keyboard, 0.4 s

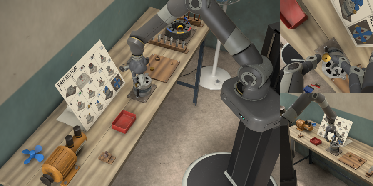R -19 1330 1514, 0 100 0, -43 0 90, 28, tips 0 -27 176, 30 125 157, 0 25 178, -30 116 164. Base. Camera 1442, 0 68 73, 100 1 0

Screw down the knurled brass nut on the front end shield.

> q48 index 0 2 -2 ring 0 4 -3
